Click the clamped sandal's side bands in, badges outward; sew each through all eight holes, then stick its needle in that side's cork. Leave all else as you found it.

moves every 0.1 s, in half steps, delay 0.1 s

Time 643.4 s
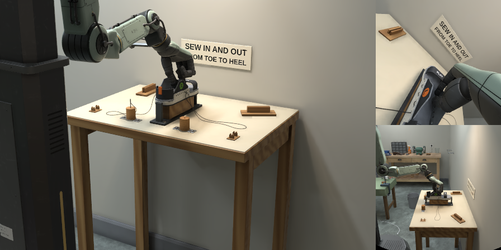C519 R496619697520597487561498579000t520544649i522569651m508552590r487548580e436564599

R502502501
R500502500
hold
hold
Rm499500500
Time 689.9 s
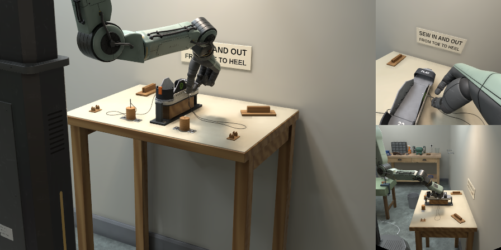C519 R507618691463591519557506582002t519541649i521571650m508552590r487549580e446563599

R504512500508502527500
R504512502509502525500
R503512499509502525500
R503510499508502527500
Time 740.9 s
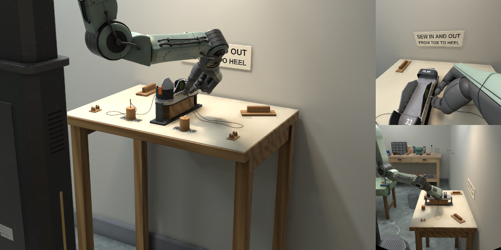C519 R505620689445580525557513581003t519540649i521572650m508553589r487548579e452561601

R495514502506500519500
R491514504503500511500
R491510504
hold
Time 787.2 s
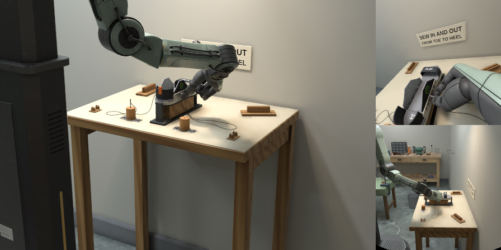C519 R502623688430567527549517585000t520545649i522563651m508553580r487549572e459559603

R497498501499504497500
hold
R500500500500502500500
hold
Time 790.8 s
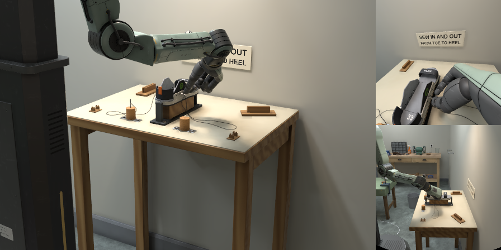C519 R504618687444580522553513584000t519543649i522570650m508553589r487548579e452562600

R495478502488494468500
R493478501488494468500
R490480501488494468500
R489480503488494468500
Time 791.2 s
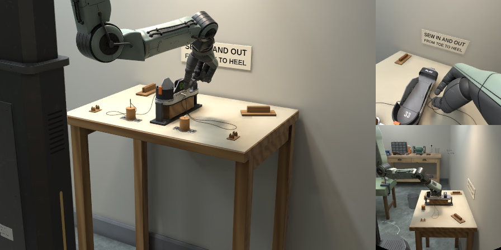C519 R504614687462592514552509585000t519542649i522570650m508553589r487548579e445563598

R486480504487494470500
R484480507488494468500
R482482508488494468500
R478484511488494468500
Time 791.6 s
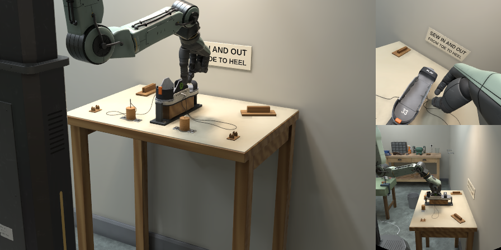C519 R503610687486599504550504587000t519542649i522570650m508553589r487548579e439564596

R474484513488496468500
R474484513488496468500
R477486513489494474500
R486494508494496485500
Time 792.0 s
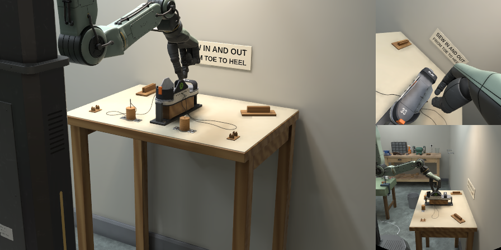C519 R498605689514599493547499588000t519542649i522570650m508553589r487548579e435564593

hold
R501500498500500500500
hold
R500500500
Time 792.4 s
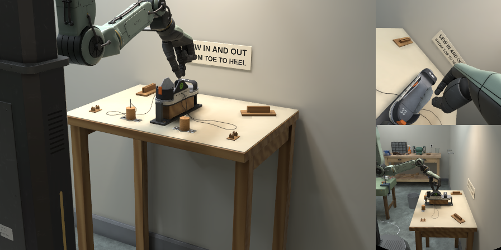C519 R497605690521597491545499589000t519542649i522570650m508553589r487548579e434564592

hold
hold
hold
R481504510498500495500t500501500
R463512518496498491500
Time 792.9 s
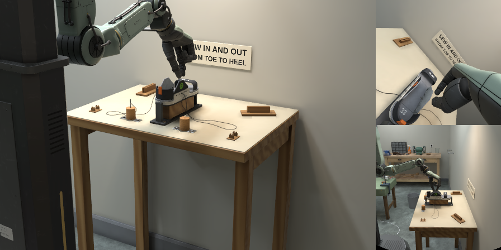C519 R497605690521597491545499589000t519542649i522570650m508553589r487548579e434564592

R466528516497498494500
R484544507497500496500
R500548500
R507544495
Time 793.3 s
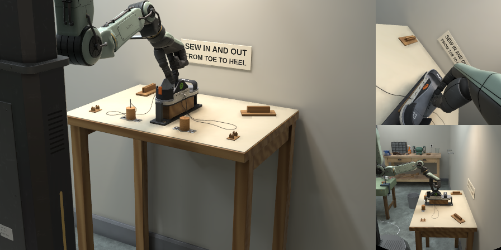C519 R491612693526596488545499589000t519543649i522570650m508553589r487548579e433564592

R508536493
R507528495
R504518497
R500510500
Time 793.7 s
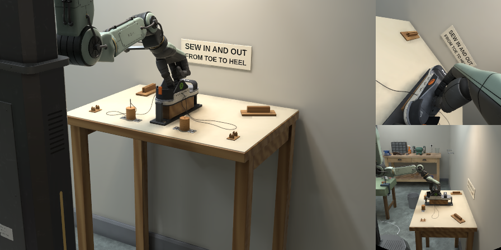C519 R492619692526596489545499590000t519543649i522570650m508553589r487548579e433564591

R500504500
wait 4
Ri500499500
hold
hold
R501502498
R499502497
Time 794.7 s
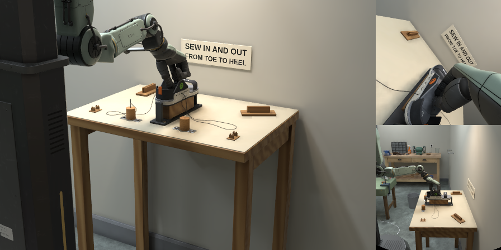C519 R493620692526596489545498590000t519543649i521569651m508553589r487548579e433564591

hold
Ri500500499
R500502500500500500500i500499499
hold
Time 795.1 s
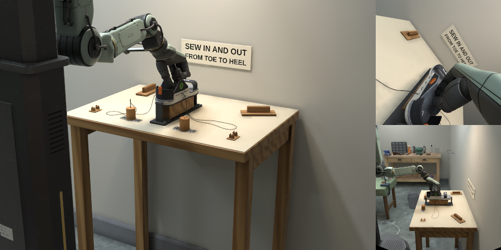C519 R493620692526596489545498590000t519543649i521570650m508553589r487548579e433564591

hold
R500502500
hold
hold
Rt501499500
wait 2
Rt500504500i500498500
Ri500497500
Rt500505500i500496500
Rt500505500i500495500
Rt500504500i501495500
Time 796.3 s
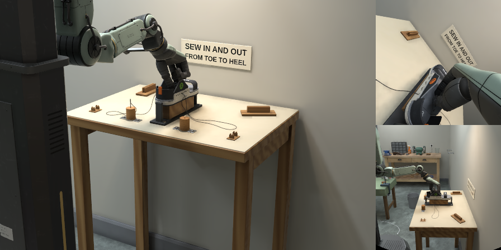C519 R492620692526596489544498590000t519547649i522568650m508553589r487548579e433564591

Rt500501500i500496500
Rt500501499i500498499m500500499r500500499
Rm500500498
R501504498t501504499i501496499r500500498
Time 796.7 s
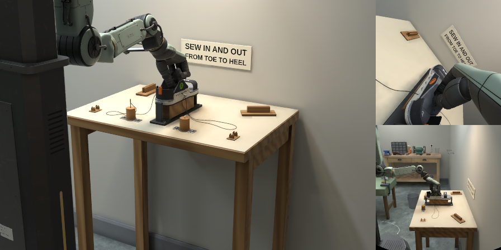C519 R492620692526596489544498590000t519548649i522566651m508553589r487548579e433564591

Ri501495499
hold
Rm500500499
hold
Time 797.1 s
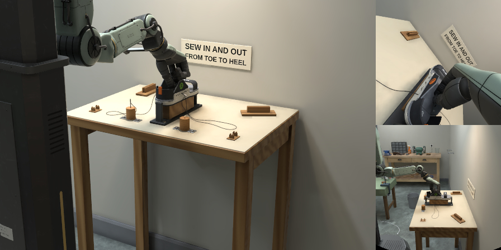C519 R493620692526596489544498590000t519549649i522566651m508553587r487548577e433564591

hold
R500502500
hold
R497500501
hold
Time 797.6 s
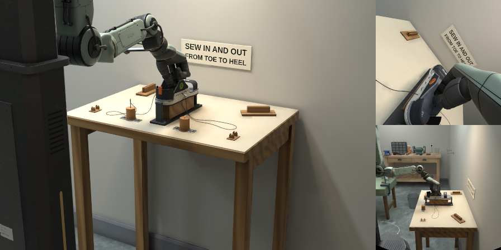C519 R493620692526596489545498590000t520549649i522566651m508553587r487548577e433564591

R496500503
R498500504500502500500
hold
hold
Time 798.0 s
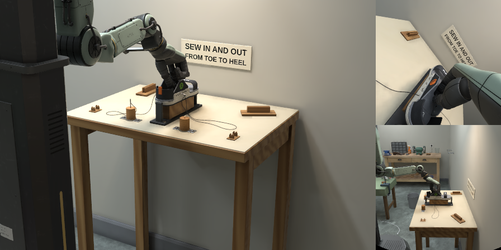C519 R492620692526596489545498589000t519549649i522566651m508553587r487548577e433564591

R496500503502502501500
R495498504502506501500
R493498505500508500500
R491498504502510501500
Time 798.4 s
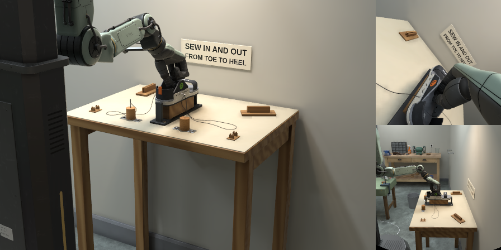C519 R491620693525596489548498588000t519548649i522566651m508553587r487548577e433564591

R490498506504512502500
R492496507504514502500
R493496508504514505500
R494494506506512506500
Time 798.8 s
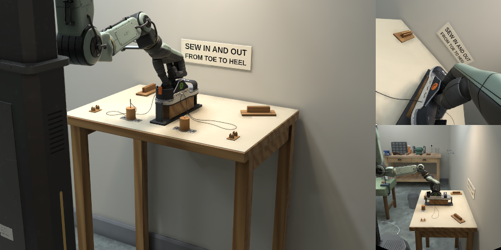C519 R489619694522597489556497583000t519549649i522566651m508553587r487548577e433564592

R495494504504508505500
R496494503504504505500
R499494502504502505500
R499494502503500504500
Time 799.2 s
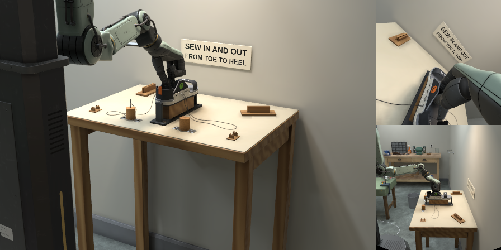C519 R488618695518598491561496579000t519548649i522566651m508553587r487548577e433564593

R499494502503500504500
R496494503503502504500
hold
hold
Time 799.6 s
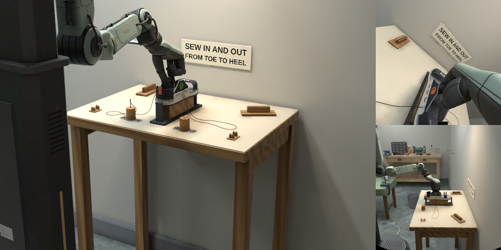C519 R487617696515599493562496579000t519548649i522566651m508553587r487548577e433564593

hold
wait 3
R500498500501500503500
R499498497504500505500
R497498496
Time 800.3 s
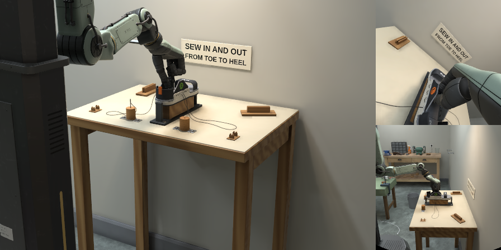C519 R487617696514599493561497579000t519549649i522566651m508553587r487548577e434564593

R497500494500504500500
R495500493
R495500493
R495500493498502499500
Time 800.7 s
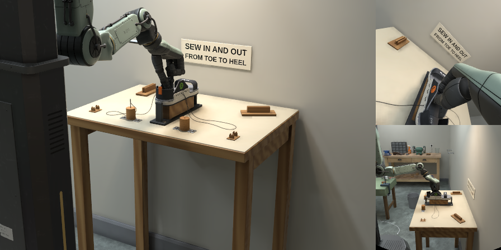C519 R486616694513599494563496578000t519548649i522566651m508553587r487548577e433564591

R495502493
R499502497
R503500504498500499500
hold
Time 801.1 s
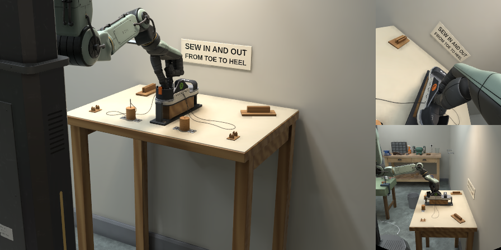C519 R486617693514599493564496577000t519548649i522566651m508553587r487548577e433564590

hold
hold
hold
hold
hold
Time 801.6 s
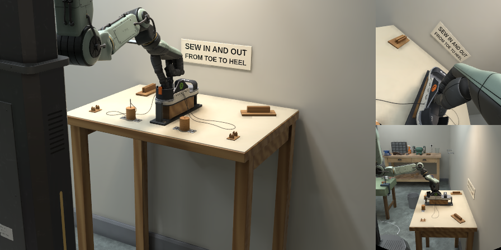C519 R486617694514599493564497577000t519548649i522566651m508553587r487548577e433564591

hold
R501502498499498497500r500500499
R503502499497498496500
R503502499497498496500
R502502501497500496500
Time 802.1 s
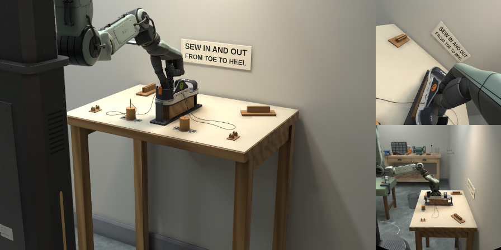C519 R486617694516598492563496578000t519548649i522566651m508553587r487548577e433564591

hold
R500500500
hold
hold
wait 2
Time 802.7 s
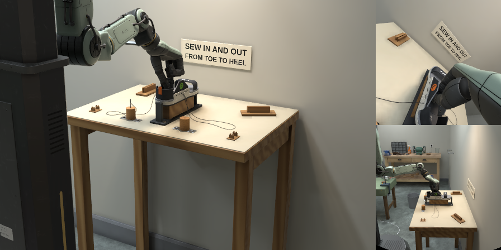C519 R487617693517598491563496578000t519548649i522566651m508553587r487548576e433564591

hold
R498504499497498496500
R498506499495498493500
R500504500493500492500
R502502501492500493500
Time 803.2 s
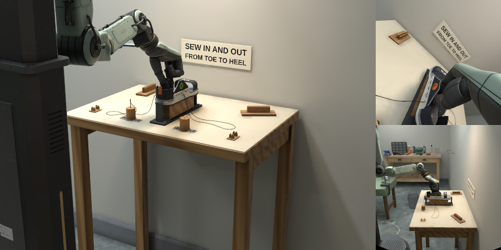C519 R487618693520597489562496578000t519548649i522566651m508553587r487548576e433564591

R500504500494498494500
R501506498495498493500
R502506496494498494500
R505506496496498495500
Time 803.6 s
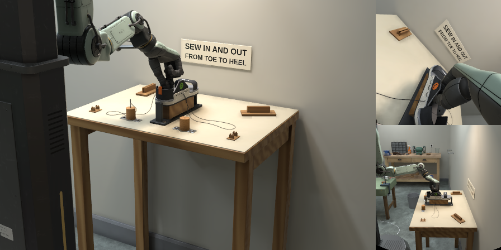C519 R487618693526595485561496579000t520548649i522566651m508553587r487548576e433564593

hold
hold
hold
hold
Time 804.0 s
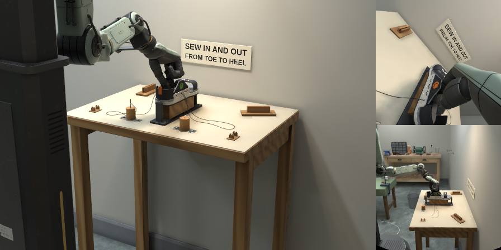C519 R488619693527595484560496580000t520548649i522566651m508553587r487548576e433564593

hold
hold
hold
hold
R505502496498496499500
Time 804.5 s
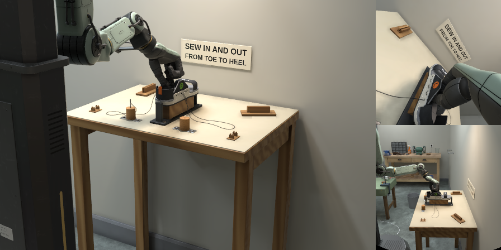C519 R488619693527595484560496580000t520548649i522566651m508553587r487548576e433564593

R509502491496492498500
R510502490498490499500
R509502491498490499500
R508502493496490498500
